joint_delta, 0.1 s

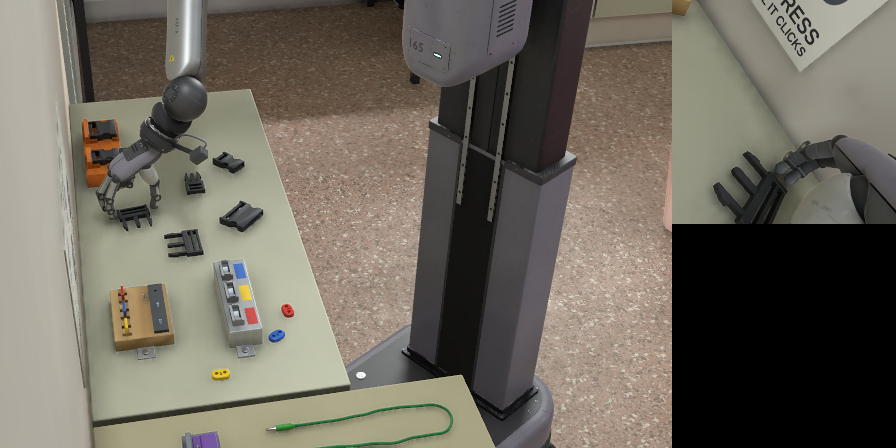R joints 107 53 34 105 -143 -46 107, 513 -265 17, 1 0 -100, 92 -39 1, 55, tips 12 6 104, 20 74 105, 5 73 105, -8 34 55. Torso joints 807. Base. Camera 1320 966 1058, -58 -56 -59, -71 70 3

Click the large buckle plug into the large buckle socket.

R488496502493489503510492t500503500i500496500m500495500r500499500
